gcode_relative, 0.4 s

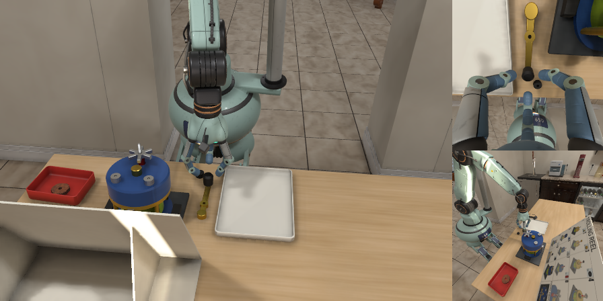R 426 122 63, 0 -1 -100, -35 -94 1, 44, tips 0 -30 146, 26 15 147, -26 15 146. Base. Camera 1197 334 661, -80 -18 -57, -22 98 0

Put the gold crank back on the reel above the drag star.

G91 G1 X0.2 Y0.1 Z-25.9 A0.0 B-0.1 C-2.1 S43.9
